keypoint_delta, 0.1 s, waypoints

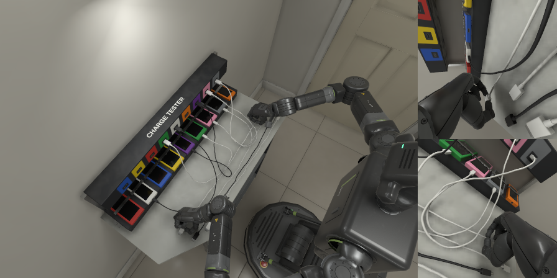R 216 1029 650, 1 100 0, -80 1 60, 0, tips 17 39 105, 19 53 108, 6 44 68, -10 40 61, -21 40 55. L -116 1020 148, -38 71 -60, 85 0 -53, 4, tips 18 -33 106, 18 -60 108, 7 -44 67, -9 -40 59, -21 -40 54. Base. Camera 1049, -1 88 48, 100 1 0

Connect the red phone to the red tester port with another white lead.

R500486500500500500500500500t501504498i501495497m500500495r500501497l500501497 L499492501498500501506500495t500496498i501505498m500500497r500499498l500499498 B500500500
